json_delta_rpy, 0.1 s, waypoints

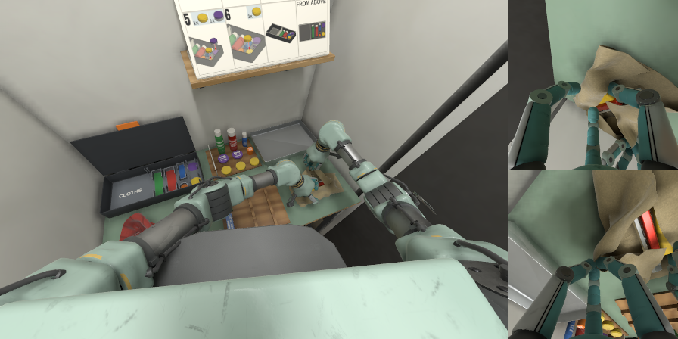R 571 -314 858, 14 4 -99, -67 74 -7, 0, tips 0 -4 148, 10 7 148, -5 5 148. L 429 -292 833, -1 -60 -80, 27 77 -58, 44, tips 0 30 147, 26 -15 147, -26 -15 147. Base. Head -5 55. Camera 99 -9 1532, 57 -5 -82, -9 -100 0

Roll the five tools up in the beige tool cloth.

{"right": {"position": {"x": -0.3, "y": 0.2, "z": -0.1}, "grip": 0.23, "thumb": {"thumb_x": 0.0, "thumb_y": 26.0, "thumb_z": -16.7}, "index": {"index_x": -29.6, "index_y": -18.4, "index_z": -23.8}, "middle": {"middle_x": 28.3, "middle_y": -18.5, "middle_z": -24.6}}, "left": {"position": {"x": -2.2, "y": 0.8, "z": 1.6}, "rotation": {"roll": 0.1, "pitch": -0.2, "yaw": -0.2}, "grip": 0.19, "thumb": {"thumb_x": 0.0, "thumb_y": -8.9, "thumb_z": 0.0}, "index": {"index_x": -7.8, "index_y": 4.1, "index_z": 0.0}, "middle": {"middle_x": 8.5, "middle_y": 5.0, "middle_z": 0.1}}, "base": {"forward": 0.1, "left": 0.1, "turn_left": 0.0}, "head": {"pan": -0.8, "tilt": -0.1}}
